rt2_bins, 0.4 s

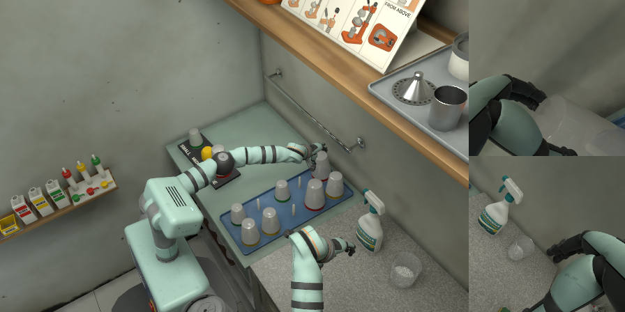R 412 -299 438, 0 0 -100, 100 0 0, 81, tips 13 -10 103, 18 89 104, 3 90 105. L 784 247 131, 30 9 -95, -91 -27 -31, 57, tips 13 -5 105, 18 -75 106, 3 -74 105. Base. Camera 5 -737 1478, 26 64 -72, 87 -48 -12

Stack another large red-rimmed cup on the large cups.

0 127 128 128 128 128 128 0 128 128 128 128 128 128 128 128 128 103 148 183 128 128 128 122 128 128 128 128 129 127 128 129 127 128 128 128
